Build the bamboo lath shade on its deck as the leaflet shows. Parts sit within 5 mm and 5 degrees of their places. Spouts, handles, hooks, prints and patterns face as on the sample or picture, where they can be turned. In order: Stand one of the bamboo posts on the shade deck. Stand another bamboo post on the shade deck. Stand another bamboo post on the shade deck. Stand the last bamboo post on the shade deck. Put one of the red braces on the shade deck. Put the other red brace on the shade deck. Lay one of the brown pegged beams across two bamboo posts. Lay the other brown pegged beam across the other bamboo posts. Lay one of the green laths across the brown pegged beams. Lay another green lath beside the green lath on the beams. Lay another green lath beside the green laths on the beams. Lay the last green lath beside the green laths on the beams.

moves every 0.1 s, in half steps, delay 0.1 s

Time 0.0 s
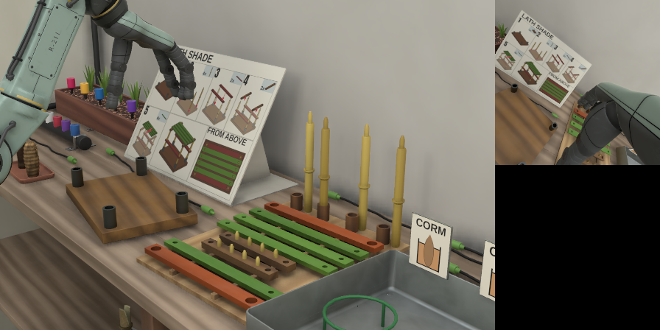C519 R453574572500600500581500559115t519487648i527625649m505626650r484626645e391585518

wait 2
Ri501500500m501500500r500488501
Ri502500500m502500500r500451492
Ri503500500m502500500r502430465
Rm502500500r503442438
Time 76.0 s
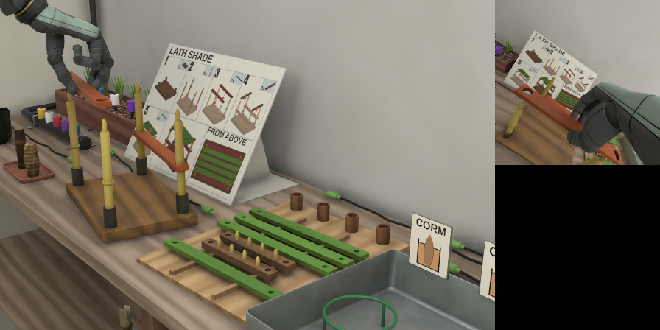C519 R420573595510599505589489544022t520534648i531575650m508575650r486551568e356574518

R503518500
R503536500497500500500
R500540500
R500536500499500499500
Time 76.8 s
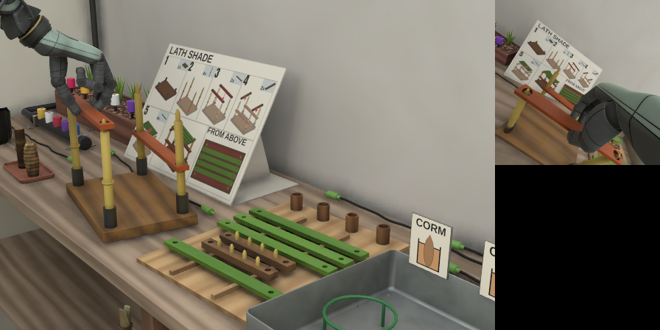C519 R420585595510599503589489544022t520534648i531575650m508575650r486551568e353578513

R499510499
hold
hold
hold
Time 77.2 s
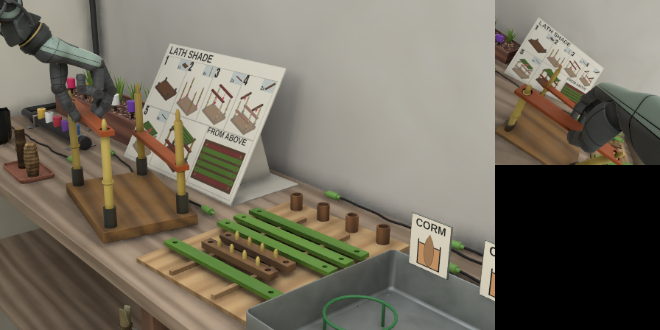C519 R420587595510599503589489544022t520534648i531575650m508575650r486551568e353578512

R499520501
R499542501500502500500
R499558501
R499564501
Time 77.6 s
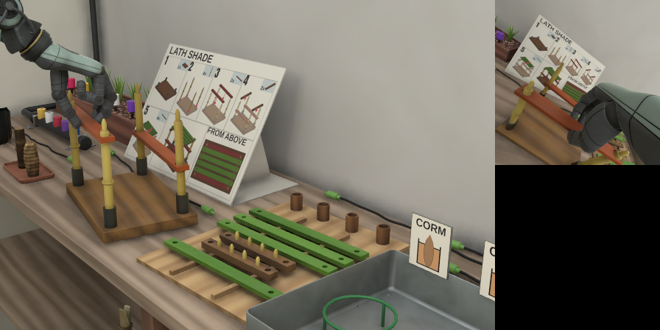C519 R420591595510599503589490544022t520534648i531575650m508575650r486551568e352579511

R499564501
R500558500
R500546500
R500530500
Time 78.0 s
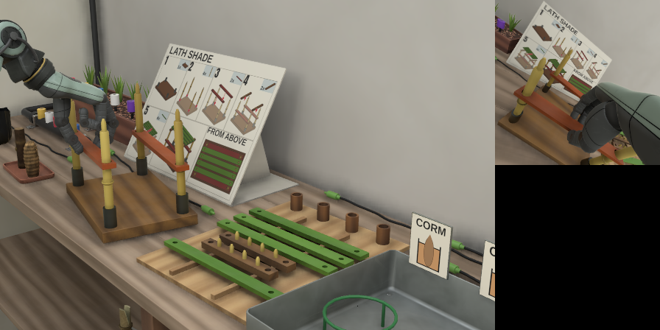C519 R420607595510599503590490543022t520534648i531575650m508575650r486551568e349582506

R500514500
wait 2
Rt501514497i499494499m500494498
Rt500505499i500498499m500498499
Rt500499500i500500499m500501500
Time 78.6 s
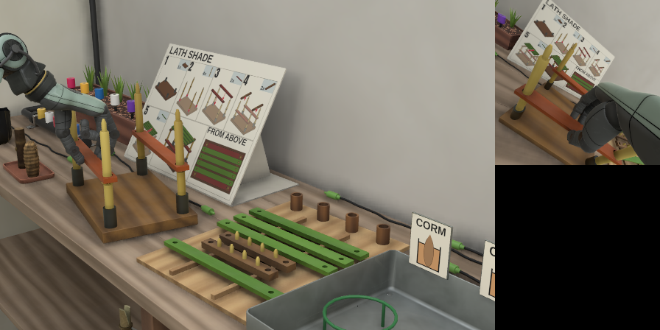C519 R420609596510599503590489543022t520534648i531575650m508576650r486551568e349582505

Ri500501500
Ri500501500m500501500
Rt500499500i500501500m500501500
Rt500497500i500503500m500503500
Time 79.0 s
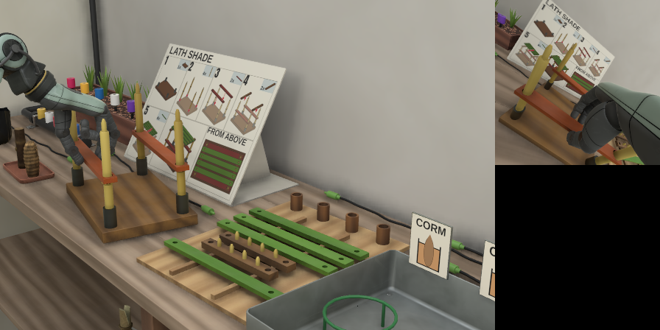C519 R420609596510599503590489543026t520532649i531577650m508577650r486551568e349582505

Rt500495500i500505500m500506500r500499503
Rt500496500i500505500r501498507
Rt500499500r501497508
Rt500501500r500498507
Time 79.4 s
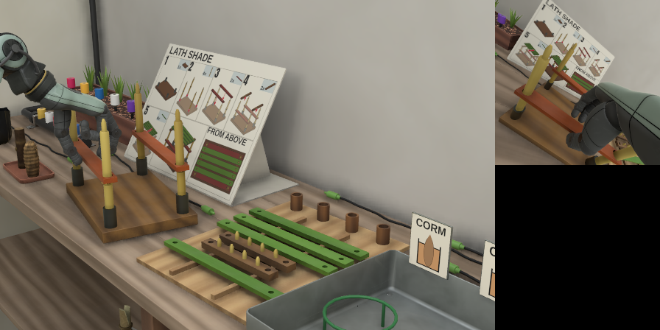C519 R420609596510599503590489543036t519528649i531582650m508583650r486550573e349582505

Rr500499505
Rr500500503
hold
hold
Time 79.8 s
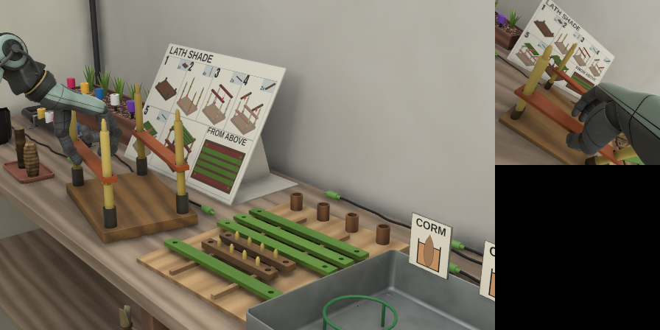C519 R420609596510599503590489543035t519529649i531583650m508583650r487548579e349582505

R500476500t500503500i499498500m500496499r500500501
R503452497t500505500i499496500m500495499
R521440491502500496500m500496500
R543442478502498493500t500501500i500501500m501500500
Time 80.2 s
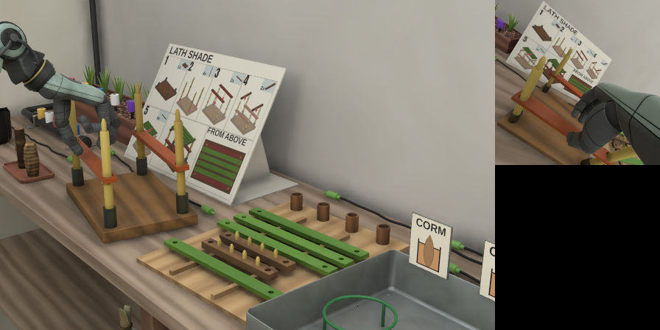C519 R422601595512599503589488543027t520533649i530579650m508579649r487548580e350581507

R563440468504496490500t500506498i500498499m500497499r500500498
R573438461509496486500t500499500i500501500m501500500r500501500
R576442452512494480500t500505499i500498500m500497499r500500499
R576450447513492476500t501509498i500496500m500496499r500500497
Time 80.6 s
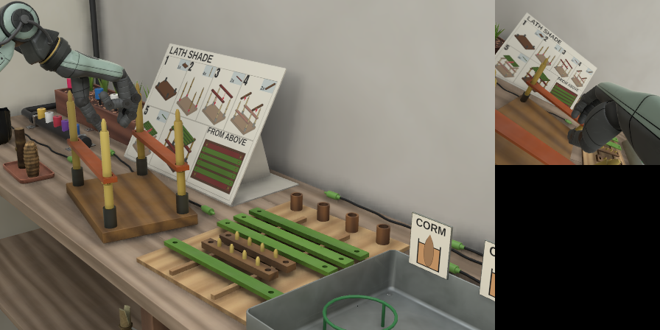C519 R438588587522597510586476545024t520535648i530580649m509578649r487549579e355581504

R577462438513492473500t501515496i499493499m499493498
R578476431516492474500t499495501i500502500m500502501r500500502
R574500424516492476500t499490503i501503501r500500503
R570522420513490479500i501503501
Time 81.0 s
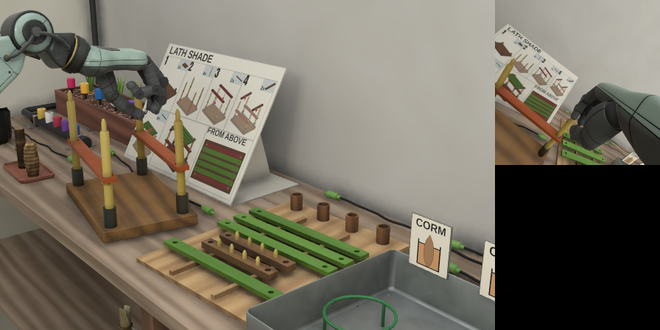C519 R455582572538590522576456547020t519538648i530578649m508577649r487548579e355584492

R563544421509490486500
R557558424506490494500
R555566431498490504500
R555570436491490514500
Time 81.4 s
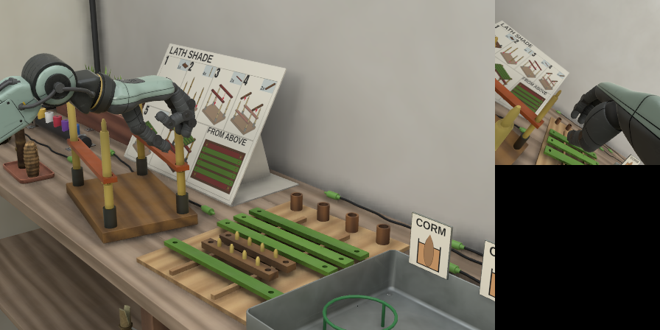C519 R468593556540587529570451552025t519534649i531578650m508578649r487548579e355586483

R558570442484492521500
R561570445478494526500
R562570446478494526500
R562570446480494525500
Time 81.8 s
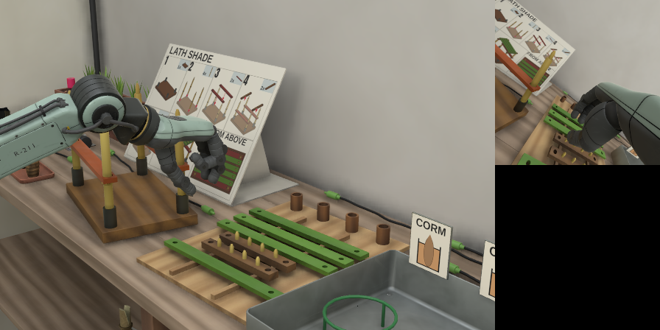C519 R479608544524595520573469560025t519534649i531578650m508578649r487548579e365583483

R562568449483496519500
R561562453488498514500
R546552464491498508500
R532538475
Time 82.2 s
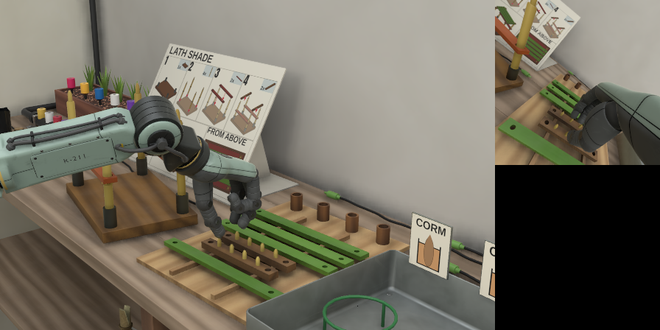C519 R493624532509599509574487566025t519534649i531578650m508578649r487548579e385572484

R514520489497500500500
hold
hold
hold
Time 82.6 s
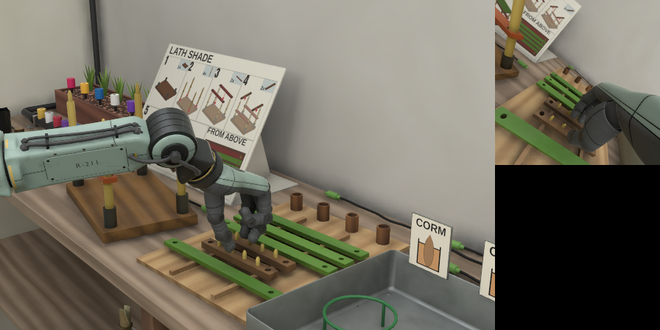C519 R495626531509599508574488566025t519534649i531578650m508578649r487548579e387571483

R500510500
R500520500
R500524500
R500524500
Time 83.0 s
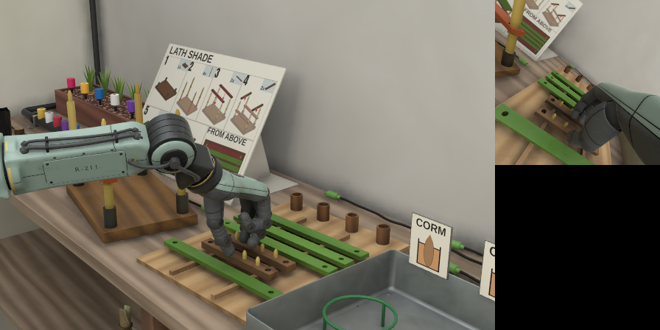C519 R495629531509599508574488566025t519534649i531578650m508578649r487548579e387571484

R496524498
R493520496
R494514494
hold
